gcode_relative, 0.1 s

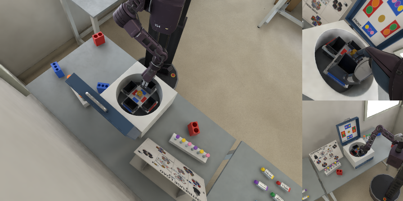R 478 37 948, 0 -1 -100, 93 -37 1, 44, tips 14 11 105, 20 67 105, 5 67 105, -9 36 47, -18 35 43. Base. Camera 997 127 1932, -39 -4 -92, -31 95 10

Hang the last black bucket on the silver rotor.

G91 G1 X0.8 Y0.2 Z-3.2 A0.0 B0.0 C0.0 S29.3
